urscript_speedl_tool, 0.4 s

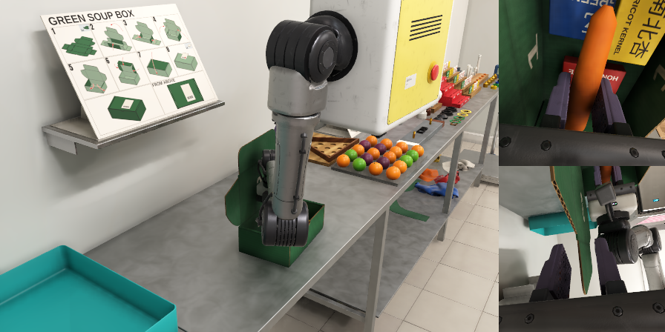R 98 500 1382, -39 64 -66, 86 0 -51, 30. L 71 681 1217, 0 100 -1, 87 -1 -50, 27. Base. Camera 763, 0 39 92, 100 0 0

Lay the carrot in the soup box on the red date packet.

speedl(in_tool([0.000, 0.000, 0.000, 0.00, 0.00, 0.00]), a=5) # right
rq_move(174) # right
speedl(in_tool([-0.001, -0.002, 0.092, 0.01, 0.01, 0.00]), a=5) # left
rq_move(153) # left
set_base([0.000, 0.000, 0.000])
